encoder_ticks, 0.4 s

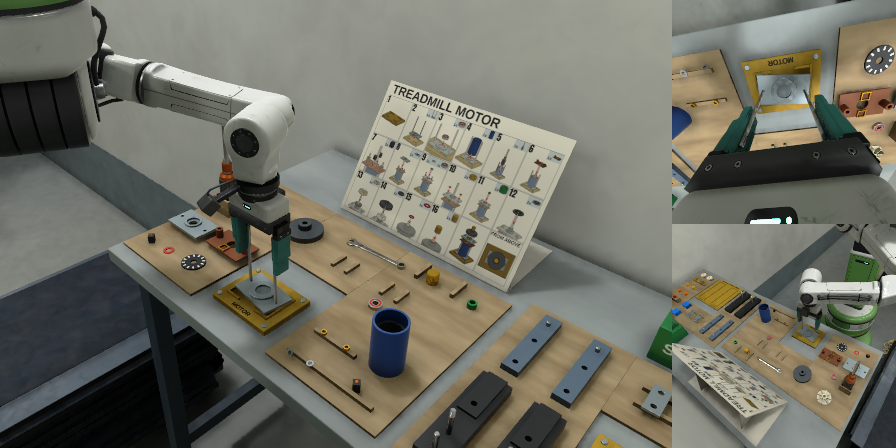R joints -64 78 107 128 -70 -84 -68, 624 1 98, 1 0 -100, -4 100 0, 82. Torso joints 459. Base. Camera 112 -620 686, 63 56 -55, 68 -73 3
1315,2939,3266,3503,1253,1093,1271,82,459,0,0,2048

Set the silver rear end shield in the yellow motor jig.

1279,2938,3269,3552,1300,1114,1255,72,459,0,0,2048
